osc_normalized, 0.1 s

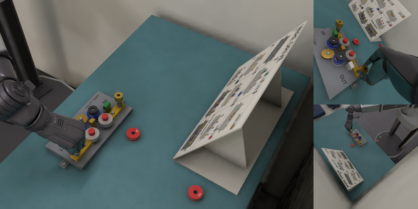R 723 -152 72, -2 0 -100, 76 65 -1, 3, tips 15 30 122, 16 64 122, 7 32 76, -8 29 70, -16 29 60. Base. Camera 1230 -417 890, -41 48 -77, 75 66 1

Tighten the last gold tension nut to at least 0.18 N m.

[-0.002, -0.001, 0.002, -0.008, 0.006, -0.301, 1.00, 0.000, 0.000, 0.000, 0.000, 0.000, 0.000, 0.000, 0.000, 0.000, 0.000, 0.000, 0.000, 0.000, 0.000, 0.000, 0.000, 0.000, 0.000]
